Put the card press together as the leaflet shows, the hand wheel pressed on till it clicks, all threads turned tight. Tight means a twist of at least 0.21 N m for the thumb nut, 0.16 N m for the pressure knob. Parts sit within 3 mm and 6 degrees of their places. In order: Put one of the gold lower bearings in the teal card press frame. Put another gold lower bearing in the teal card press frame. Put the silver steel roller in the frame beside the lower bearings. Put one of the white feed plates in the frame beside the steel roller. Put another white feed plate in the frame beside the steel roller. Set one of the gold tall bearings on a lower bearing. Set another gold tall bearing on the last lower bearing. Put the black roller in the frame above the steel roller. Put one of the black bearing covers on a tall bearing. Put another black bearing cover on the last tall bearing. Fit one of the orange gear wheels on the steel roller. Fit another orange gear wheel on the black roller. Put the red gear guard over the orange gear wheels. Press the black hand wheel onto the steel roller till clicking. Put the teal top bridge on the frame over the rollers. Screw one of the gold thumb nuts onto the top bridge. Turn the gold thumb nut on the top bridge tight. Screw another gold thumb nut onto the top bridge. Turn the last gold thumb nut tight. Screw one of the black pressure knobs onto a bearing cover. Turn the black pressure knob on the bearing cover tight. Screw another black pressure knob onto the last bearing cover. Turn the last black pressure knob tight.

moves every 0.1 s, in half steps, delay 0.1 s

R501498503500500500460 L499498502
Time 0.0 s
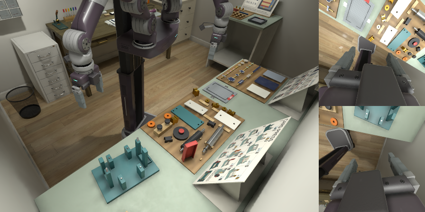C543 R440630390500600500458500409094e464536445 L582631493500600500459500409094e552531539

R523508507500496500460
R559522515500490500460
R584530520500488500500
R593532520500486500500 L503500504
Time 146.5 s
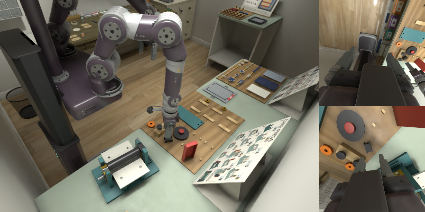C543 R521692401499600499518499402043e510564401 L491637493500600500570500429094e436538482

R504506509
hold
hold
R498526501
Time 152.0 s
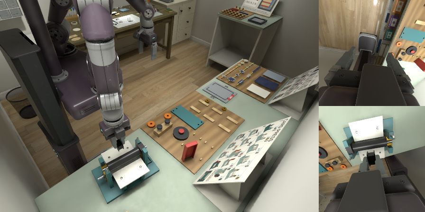C543 R468660359500600500418501442023e462535377 L490636493500600500570500429094e436538482

B498500500
B488500499
B473500499
B462500498
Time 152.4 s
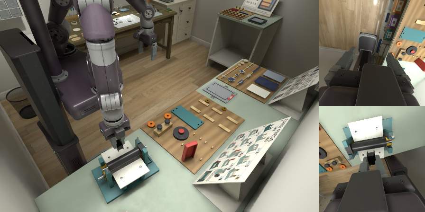C543 R466660357500600500418500442023e457535372 L489637491500600499570500429094e431538478

B461500498
B469500499
B483500499
hold
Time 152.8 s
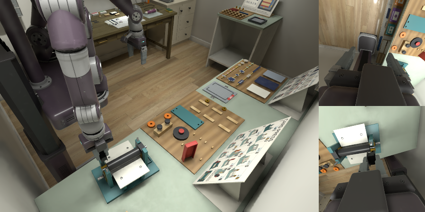C543 R452660343501600501418502443023e448535363 L475635477501600501570500428094e422538468

hold
hold
hold
hold
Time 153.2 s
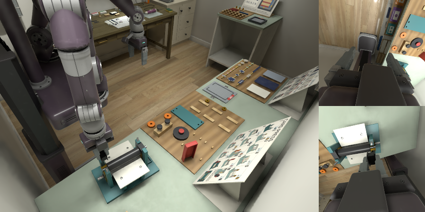C543 R455660346500600500418500443023e448535363 L478637480500600500570500428094e423538469

hold
hold
hold
R504526505
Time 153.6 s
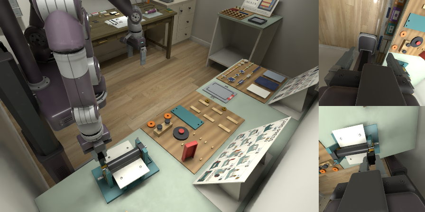C543 R454660345500600500418501443023e448535363 L477636479501600500570500428094e422538469

R505552504498500501500
R503552500e527540436 Le500502500
R500538500e521530447
R497520500
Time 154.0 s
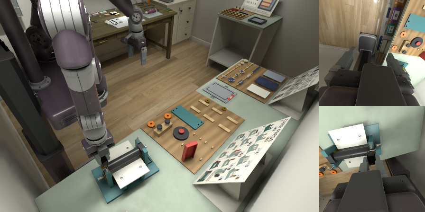C543 R455669346500600500418500443023e453543351 L477637479500600500570500428094e422538469

hold
R498498504
hold
hold
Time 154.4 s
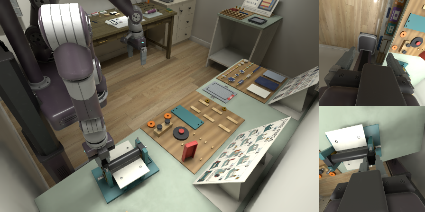C543 R455671346500600500418500443023e453544351 L477636479500600500570500428094e422538469

hold
hold
R500500500
hold
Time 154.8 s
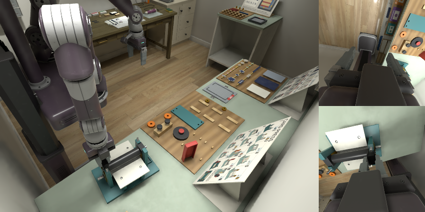C543 R455671345500600500418500443023e453544350 L477636479500600500570500428094e422538469

hold
hold
hold
R496498501
R493500500
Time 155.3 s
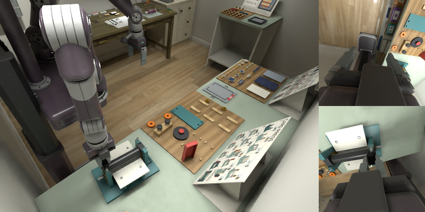C543 R455671345500600500418500443023e453544350 L477636479500600500570500428094e422538469

R493502500
R496502501
R498504501
R498506501
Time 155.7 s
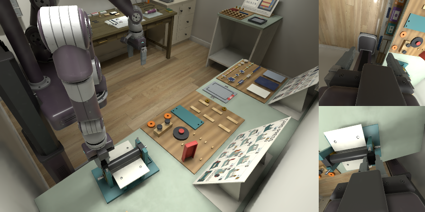C543 R454673345500600500418500443023e453545349 L477636479500600500570500428094e422538469

R498508501
R498508501
R498508501
R498508501
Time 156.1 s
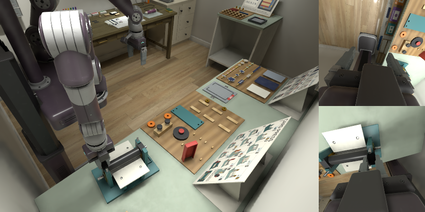C543 R454675345500600500418500443023e453547348 L477636479500600500570500428094e422538469

R498508501
R498508501
R498508501
R498508501
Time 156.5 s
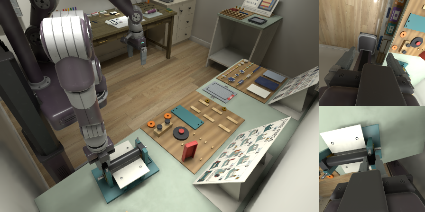C543 R454677345500600500418500443023e454549346 L477636479500600500570500428094e422538469

R498508501
R498508501
R498508501
R498508501
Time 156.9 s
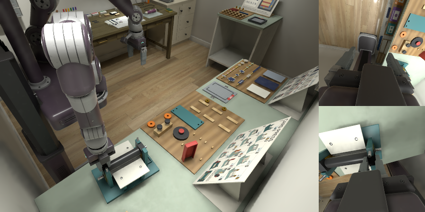C543 R454679345500600500418500443023e454551345 L477636479500600500570500428094e422538469

hold
R498498501
hold
hold
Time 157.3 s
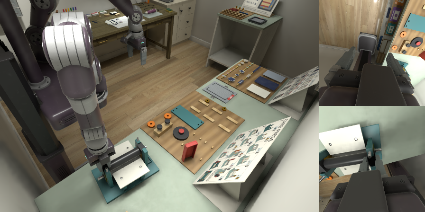C543 R454679345500600500418500443023e454552344 L477636479500600500570500428094e422538469

hold
hold
hold
R498498501500500500510
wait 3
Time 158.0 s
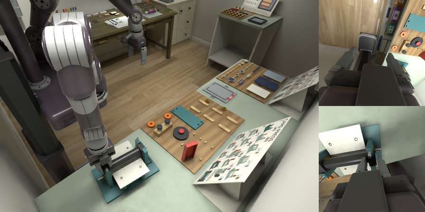C543 R454679345500600500418500443033e454552344 L477636479500600500570500428094e422538469

hold
R501470504
R503432510500498500500
R517444537500488500500
R535486568501478502523e543488548
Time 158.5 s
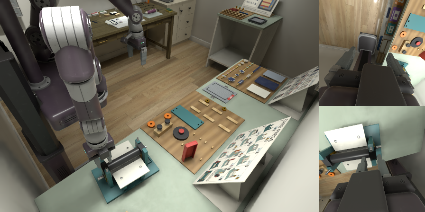C543 R456670349500600499420500440033e455543353 L477636479500600500570500428094e422538469

R547514585501474502500
R551526584500472500500
R550528585504472502500
R544528587509474509500
